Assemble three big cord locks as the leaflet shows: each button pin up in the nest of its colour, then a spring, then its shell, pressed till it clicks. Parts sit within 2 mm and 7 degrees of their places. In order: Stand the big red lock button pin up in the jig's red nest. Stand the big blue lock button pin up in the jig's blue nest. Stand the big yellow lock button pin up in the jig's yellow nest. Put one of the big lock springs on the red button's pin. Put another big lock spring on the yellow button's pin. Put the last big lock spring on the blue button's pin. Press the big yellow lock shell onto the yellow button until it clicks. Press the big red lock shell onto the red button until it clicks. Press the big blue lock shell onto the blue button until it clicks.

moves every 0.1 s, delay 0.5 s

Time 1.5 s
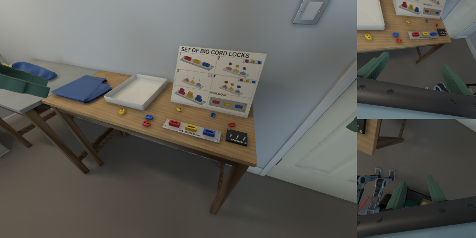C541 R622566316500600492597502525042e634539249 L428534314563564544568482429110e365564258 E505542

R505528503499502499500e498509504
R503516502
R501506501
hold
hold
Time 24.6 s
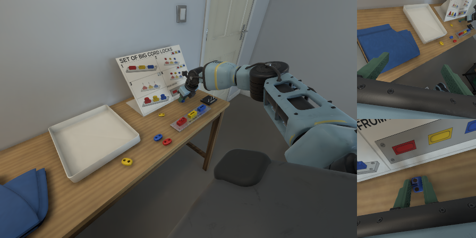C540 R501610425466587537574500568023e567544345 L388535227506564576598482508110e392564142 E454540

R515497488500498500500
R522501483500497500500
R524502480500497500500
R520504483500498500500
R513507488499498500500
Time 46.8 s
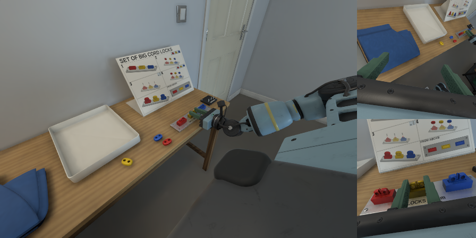C540 R515601385428511569569501572030e610546325 L388535227506564576598482508110e392565142 E454540

R502491498
R503486497
R507486501499499498500
R511490510497499495500
R518494521494498492474e510487489
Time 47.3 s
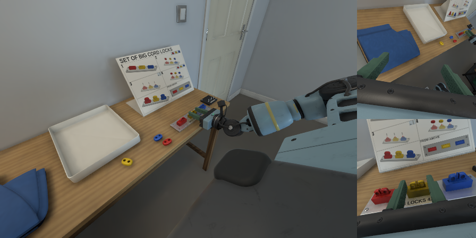C540 R516600385428512569569501572041e611545325 L388535227506564576598482508110e392565142 E454540

R526498529492496489500e509487489
R527499528492497488500e506490492
R520501521493499490500e503494496
R513500515494499493500e500496499
R511500513495500493500e501501500
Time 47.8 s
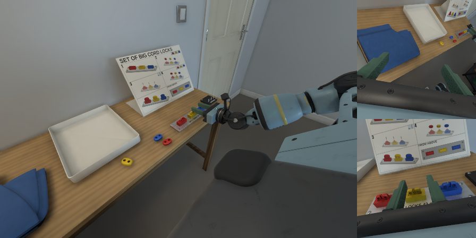C540 R521595389428520567568500573033e614538321 L388535227506564576598482508110e392565142 E454540

R512500514495500493500e504509498
R512500514495500493500e504513498 Le501500500
R512501516492500491500e499511503
R512500522487502486500e490506511
R513501525482503482500e481509520
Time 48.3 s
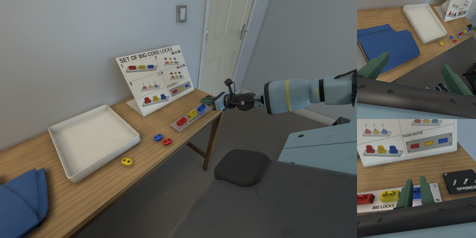C540 R531594400431540560565497576015e616534318 L388535226506564576598482508110e392564142 E454540

R512504524480504480500
R509505521480505482500
R508511516485504486500
R507514511491502491500
R504510505496500495500
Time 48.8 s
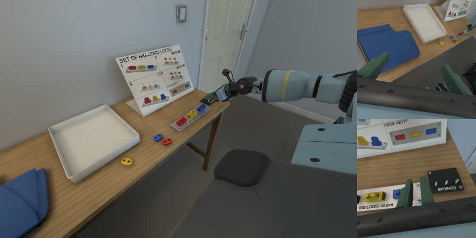C540 R538594411444566550566498575015e613540323 L388535227506564576598482508110e392564142 E454540

R501503501499500498500
hold
R499500500500500500500
hold
hold
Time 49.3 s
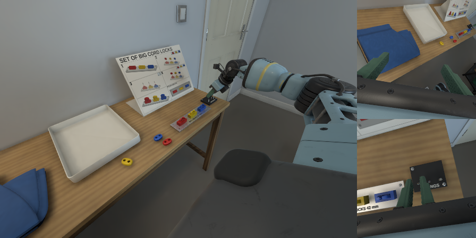C540 R541599419463586535569500572015e600550333 L388535227506564576598482508110e392564142 E454540

R500503500
R499506500
R499508500
R500509500
R500507500
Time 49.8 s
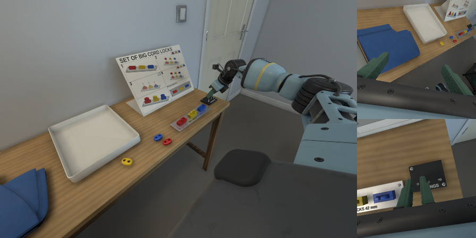C540 R541599419464587535569500572015e600550333 L388535227506564576598482508110e392564142 E454540

R500505500
hold
hold
R500500500500500500484
hold
